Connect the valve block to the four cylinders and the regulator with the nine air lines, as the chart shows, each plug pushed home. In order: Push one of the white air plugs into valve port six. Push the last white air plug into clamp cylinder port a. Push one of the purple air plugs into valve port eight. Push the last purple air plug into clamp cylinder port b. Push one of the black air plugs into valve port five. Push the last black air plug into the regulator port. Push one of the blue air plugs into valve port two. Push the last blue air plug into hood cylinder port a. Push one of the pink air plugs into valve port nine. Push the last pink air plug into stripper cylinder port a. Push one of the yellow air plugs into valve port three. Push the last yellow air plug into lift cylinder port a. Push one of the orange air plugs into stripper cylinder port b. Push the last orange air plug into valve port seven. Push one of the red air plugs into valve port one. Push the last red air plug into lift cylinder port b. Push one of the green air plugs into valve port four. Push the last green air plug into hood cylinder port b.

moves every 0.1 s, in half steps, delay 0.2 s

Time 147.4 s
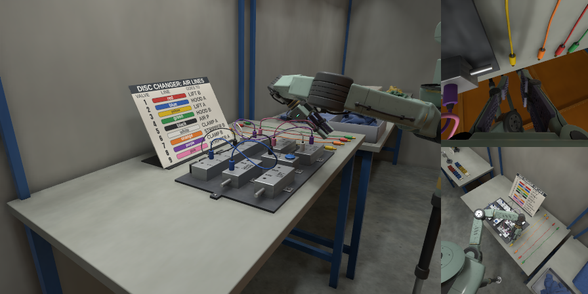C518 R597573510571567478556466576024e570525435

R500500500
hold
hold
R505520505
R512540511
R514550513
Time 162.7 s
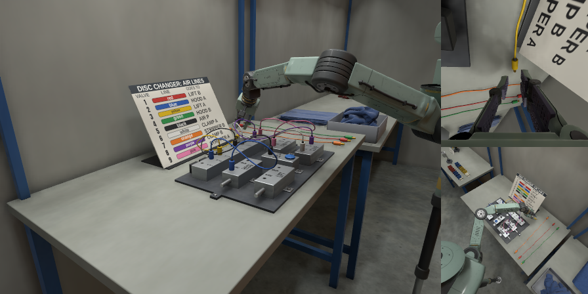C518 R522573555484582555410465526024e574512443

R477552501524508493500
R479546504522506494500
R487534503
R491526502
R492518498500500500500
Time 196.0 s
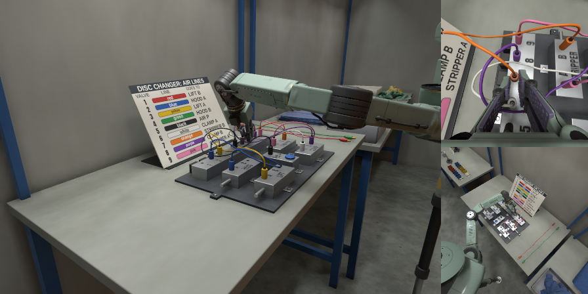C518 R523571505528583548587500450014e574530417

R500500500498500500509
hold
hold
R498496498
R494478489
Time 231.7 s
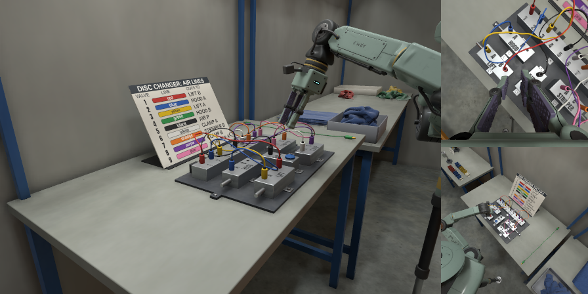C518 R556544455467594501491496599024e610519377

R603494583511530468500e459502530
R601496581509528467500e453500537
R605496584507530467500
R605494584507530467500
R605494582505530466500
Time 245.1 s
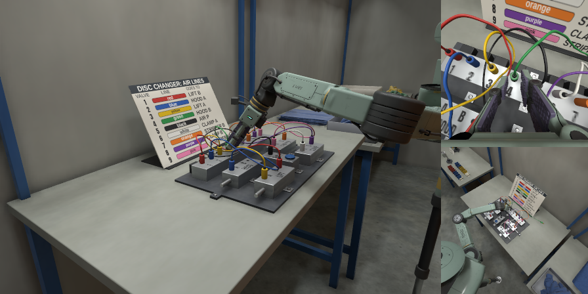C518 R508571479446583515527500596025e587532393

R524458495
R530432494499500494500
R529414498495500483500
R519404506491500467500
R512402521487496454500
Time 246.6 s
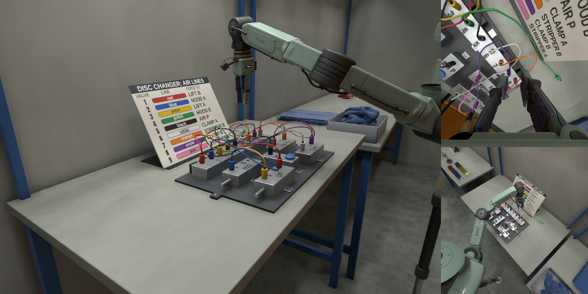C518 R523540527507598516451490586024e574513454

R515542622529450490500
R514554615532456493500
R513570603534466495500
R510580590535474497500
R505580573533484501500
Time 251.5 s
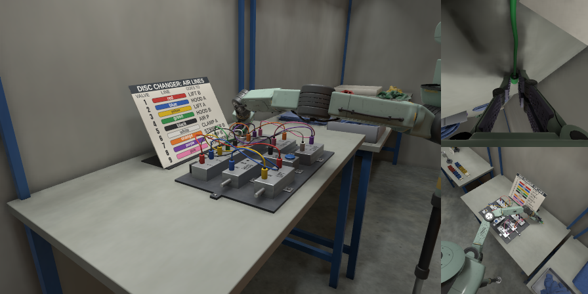C518 R526581576506566575414465538014e568532453

R500442500
R500444500
R500440500
R498436498
R492426488
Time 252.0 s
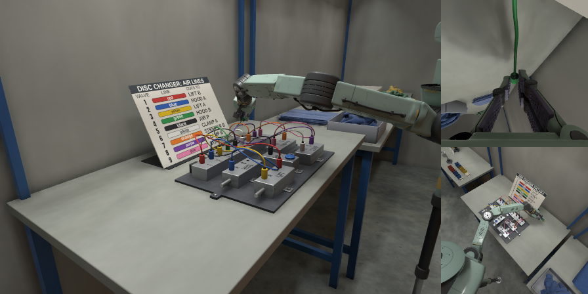C518 R526566576506566575414465538014e570524453

R486418479500502500500
R474422458498504500500
R464430439498506500500
R459448416492508500500
R462460398485508501500
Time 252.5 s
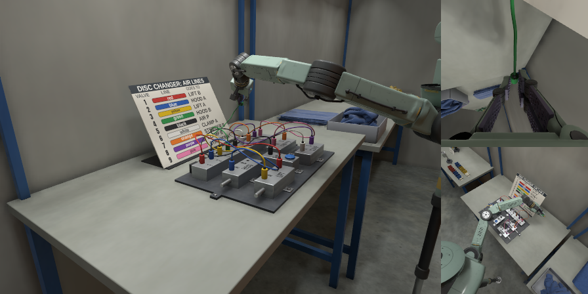C518 R520545565508567574415466541014e572518452

R477472385477508503500e509478469
R490478375470506506500e507486458
R501484367463506509500e502496451
R507490362459508510500e502504451
R511492361457508511500e508492451
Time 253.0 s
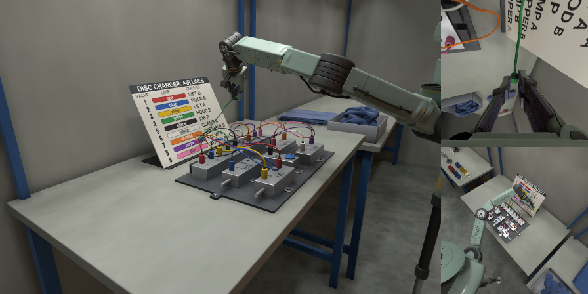C518 R516539537508581558419472552014e574514442

R512492364456508513500e519472451
R515490362454510515500e523470450
R515492362456510515500e526474446
R512492364457512518500e533470440
R511492359457514520500e541468433
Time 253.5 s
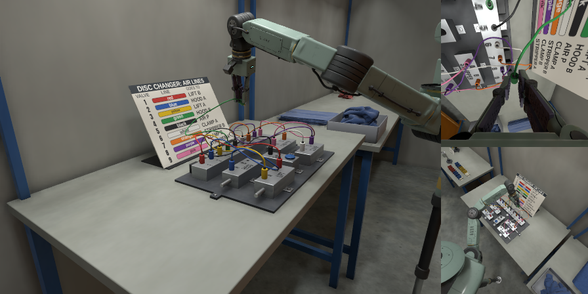C518 R519536498499598521427485567014e578509427

R513496362456514523500e538482428
R512508364453514529500e546486420
R510532375451516537500e547500414
R508552393450516543500e544512415
R506574434458514544500e525536432
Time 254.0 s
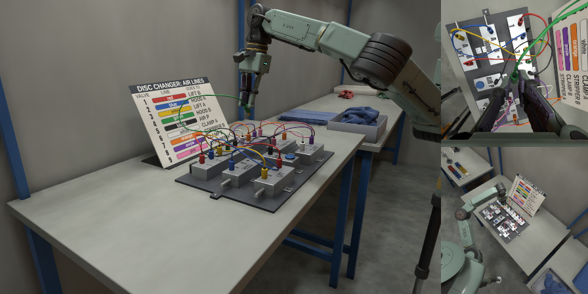C518 R522537467476596487438495578014e590505407

R502582470467512542500e506544454
R500580490474508535500e499534475
R500564498482506529500e498516489
R502544500488504520500
R502528500493504513500
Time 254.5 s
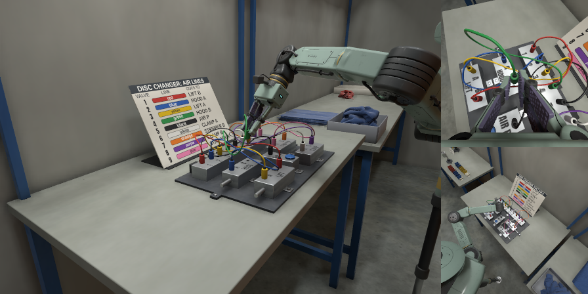C518 R522557457442573465447498585014e593512396

R500514500497502505500
hold
hold
hold
hold
R493516494
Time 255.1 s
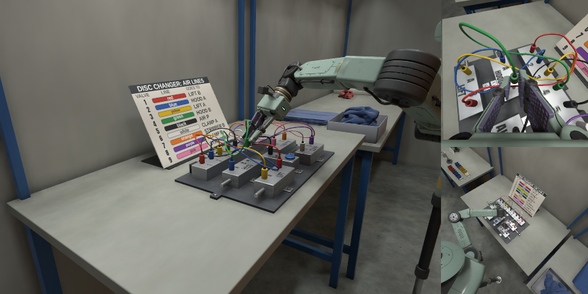C518 R522560457439570464448498585014e592513395

R488532489
R490538490
R497530495
R502518500
R503510503
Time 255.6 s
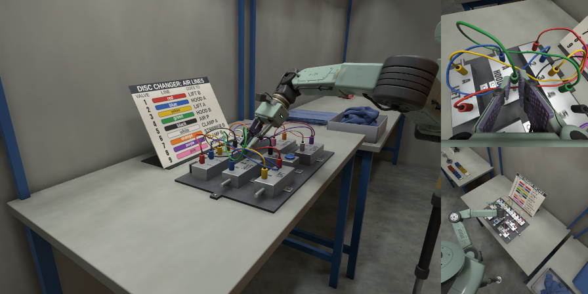C518 R520566456439570464448498585014e592516394

R516504514
R532502523
R540500531
R535500528
R509498506
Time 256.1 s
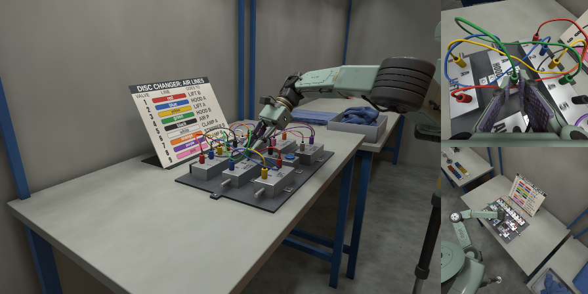C518 R527568461438570464448498585014e590516396

R483498486
R472498478
R477498483
R486498489
R495498495
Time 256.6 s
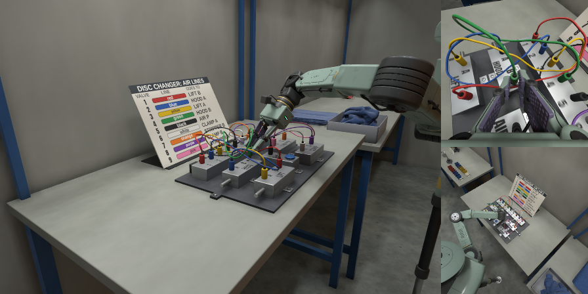C518 R523567458439570464448498585014e591516395

hold
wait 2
R500502502
R500504502
R500508502
R500510500
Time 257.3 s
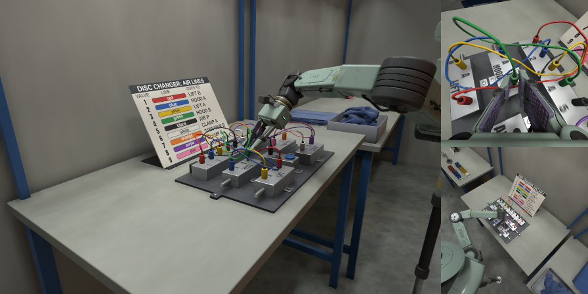C518 R523567458439570464448498585014e591516395

R500514500
R500518500
R500522502
R500524500
R500520500506500489500
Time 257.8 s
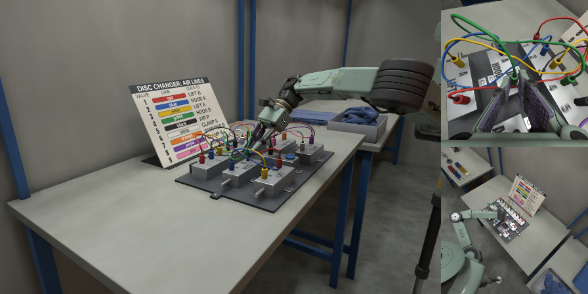C518 R523570458438570463448498585014e590517395

R498520500515500477500
R496516499518500471500
R496518499516502473500
R498522500510502482500
R498526500
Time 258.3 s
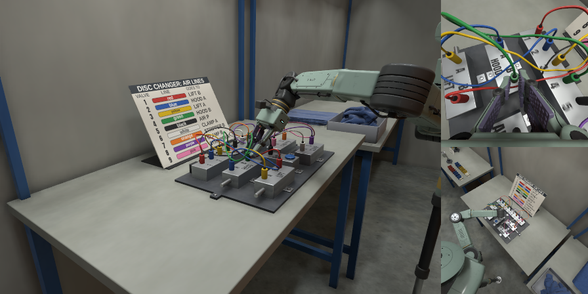C518 R523571458448579469447498585014e590520393

R498526500
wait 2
R500516500
R500508500
R500504502
R500502502503500497510
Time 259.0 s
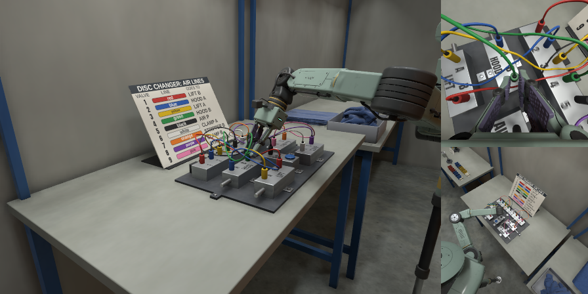C518 R523571458451582471448498585014e591521393

R500502502500500498509
R500500500
R500498498500500500500
R502496500
R511480506
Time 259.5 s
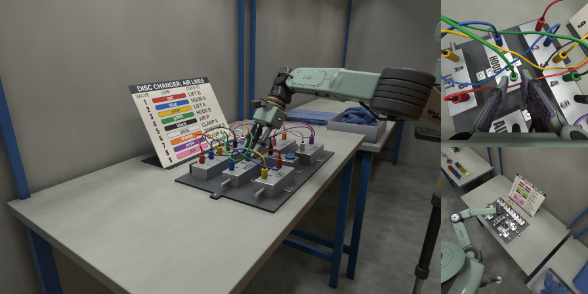C518 R523571458452583472448499585023e590521393

R520460512
R527434516500500498500
R529420516503500495500
R521408508506500489500
R505404495510500484500
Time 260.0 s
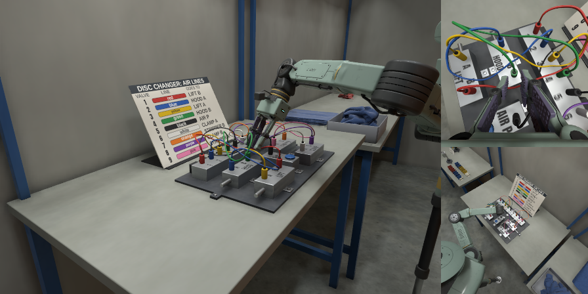C518 R527561460453584473448498585024e592515395

R482412470510500480500
R462428447513500478500
R453446433510500480500
R456464438509500486500
R463474445506500489500
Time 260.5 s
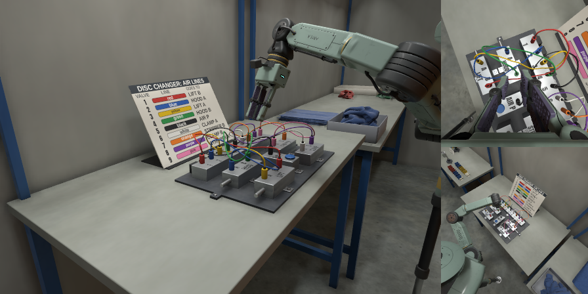C518 R524539454467592481448499585024e594510395

R468480457504500491500
R478486469503500495500
R486492481
R494496491500500500500
hold
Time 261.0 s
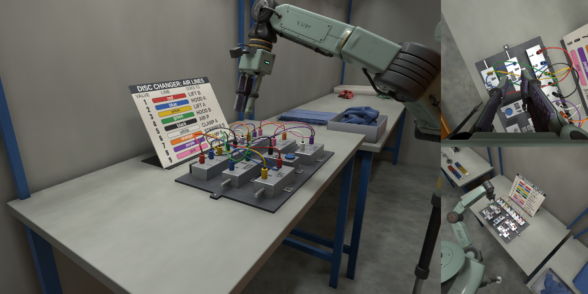C518 R516533442476596486448499585024e594510396

hold
hold
hold
hold
hold
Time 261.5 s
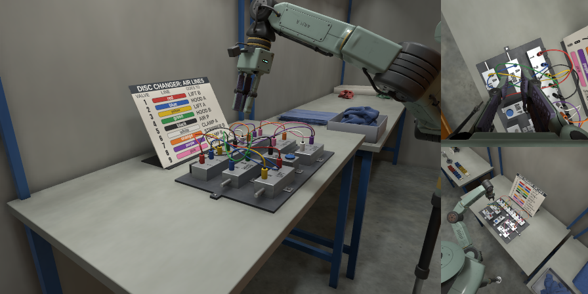C518 R516533442476596486448499585024e594510396

hold
hold
hold
hold
hold
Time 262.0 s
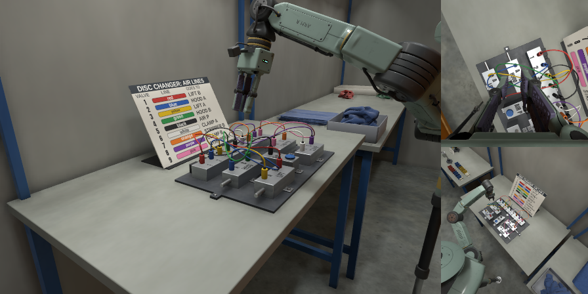C518 R516533442476596486448499585024e594510396

done
